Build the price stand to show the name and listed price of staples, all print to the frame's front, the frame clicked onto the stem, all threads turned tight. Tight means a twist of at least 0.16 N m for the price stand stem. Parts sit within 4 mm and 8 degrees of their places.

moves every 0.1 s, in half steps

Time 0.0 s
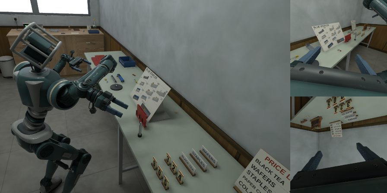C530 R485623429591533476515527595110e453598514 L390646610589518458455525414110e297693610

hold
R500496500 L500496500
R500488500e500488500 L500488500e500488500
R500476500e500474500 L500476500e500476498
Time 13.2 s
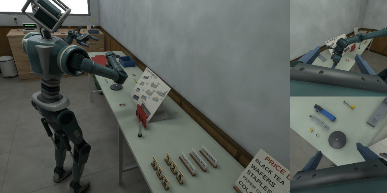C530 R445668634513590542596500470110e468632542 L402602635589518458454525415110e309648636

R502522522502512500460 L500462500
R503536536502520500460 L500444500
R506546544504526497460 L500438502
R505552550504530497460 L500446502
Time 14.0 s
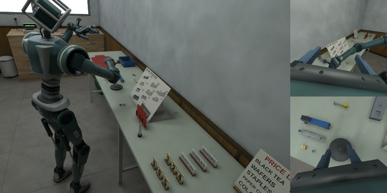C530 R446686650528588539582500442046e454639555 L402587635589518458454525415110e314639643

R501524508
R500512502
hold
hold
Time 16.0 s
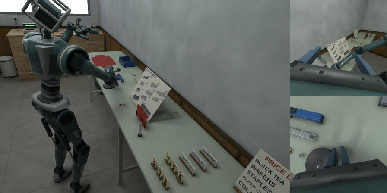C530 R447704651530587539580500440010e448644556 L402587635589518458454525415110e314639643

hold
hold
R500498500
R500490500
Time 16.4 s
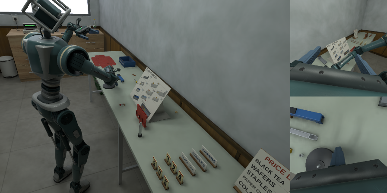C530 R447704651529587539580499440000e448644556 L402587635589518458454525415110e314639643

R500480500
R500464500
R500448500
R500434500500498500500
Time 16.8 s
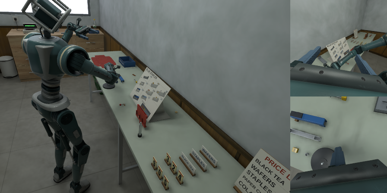C530 R447695650529587539580500440000e450642556 L402587635589518458454525415110e314639643

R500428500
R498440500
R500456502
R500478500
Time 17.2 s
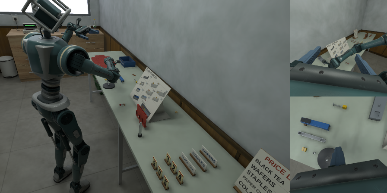C530 R447684651529587539580500441000e453638557 L402587635589518458454525415110e314639643

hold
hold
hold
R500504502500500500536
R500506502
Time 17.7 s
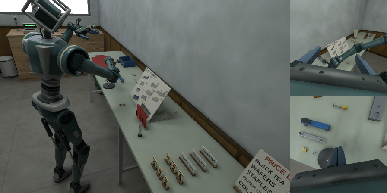C530 R447684651529587539580500441006e453638557 L402587635589518458454525415110e314639643

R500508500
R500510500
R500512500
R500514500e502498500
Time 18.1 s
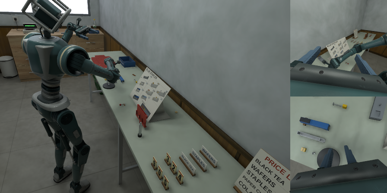C530 R447686651529587539580500441036e453639557 L402587635589518458454525415110e314639643

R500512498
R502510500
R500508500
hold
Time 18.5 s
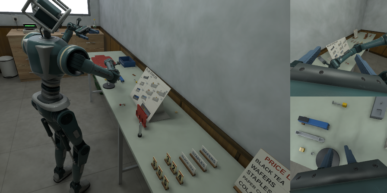C530 R447688651529587539580500441036e453639556 L402587635589518458454525415110e314639643

hold
hold
R486502503
R471502507
R452502513
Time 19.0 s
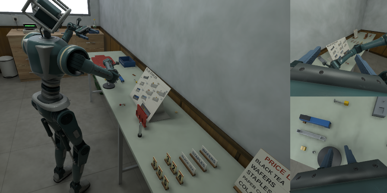C530 R444689651529587539580500441036e451639557 L402587635589518458454525415110e314639643

R440502517
R436502516
R440502515
R455502510500500502500
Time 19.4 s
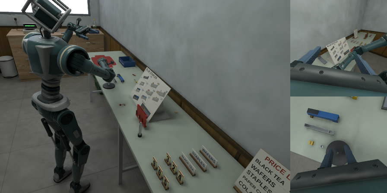C530 R430689655529587539580500441036e444640563 L402587635589518458454525415110e314639643

R471502507
R487500504 L500500500
hold
hold
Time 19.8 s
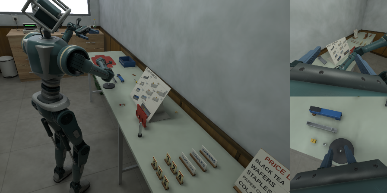C530 R428689655529587539580500441036e442640564 L402587635589518458454525415110e314639643

R502514500
R502532500
R500548498
R500550500
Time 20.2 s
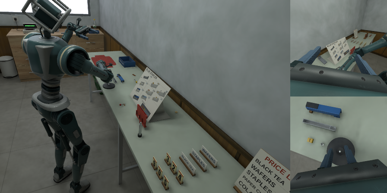C530 R428696655528587539581500441036e440642563 L402587635589518458454525415110e313639643

R500548500500502500500
R502540500e488506502
R500528498e494502501
R500516500
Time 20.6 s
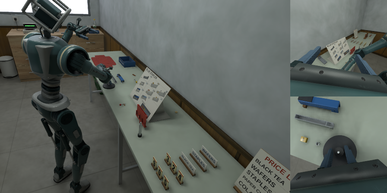C530 R428703655529587539580500440036e438644563 L402587635589518458454525415110e313639643

R498506500
hold
R500500500500500500464
hold
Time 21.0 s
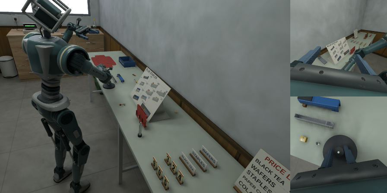C530 R428704655529587539580500440029e438644563 L402587635589518458454525415110e313639643

hold
hold
hold
hold
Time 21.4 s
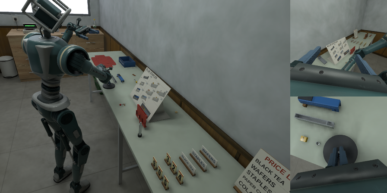C530 R428704655529587539580500440007e437644563 L402587635589518458454525415110e313639643

R502498498
R502492498
R502482498
R502460500500500500500
R499434504
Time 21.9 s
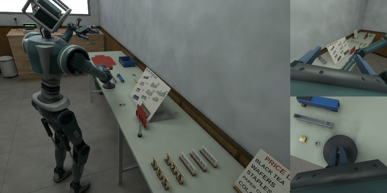C530 R428703655529588538580500440007e439643563 L402587635589518458454525415110e313639643

R497418505
R496412501
R498424500
R498444500
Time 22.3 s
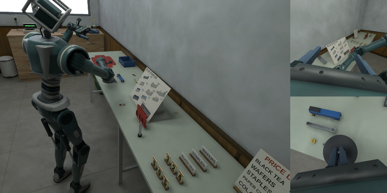C530 R428687655529588538580500440007e442639564 L402587635589518458454525415110e313639643

R498470500
R498484500
hold
hold
hold
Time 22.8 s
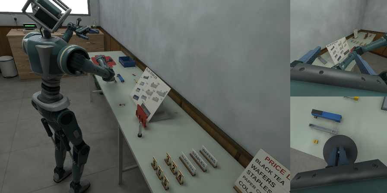C530 R428684655529588538580500440007e443639564 L402587635589518458454525415110e313639643

R510486488502496500500e521496490
R524476473502492500500e540496474
R540468454500488498500e559498457
R550462442500486498500e567496443
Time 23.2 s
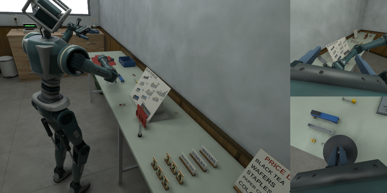C530 R433680649526588540584500445007e449638560 L402587635589518458454525415110e313639643

R559458432500484498500e573492432
R560454430502482500500e572488424
R562454428502482500500e569484420
R562454428500482500500e563480419
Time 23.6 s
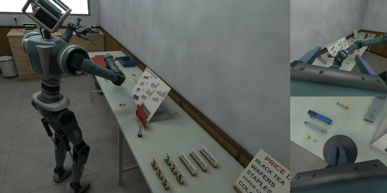C530 R446673635521588543590500456007e464636544 L402587635589518458454525415110e313639643

R562454428500482500500e556476417
R562454428500482498500e550472416
R557458433502484498500e542470419
R550462442502486500500e534470429
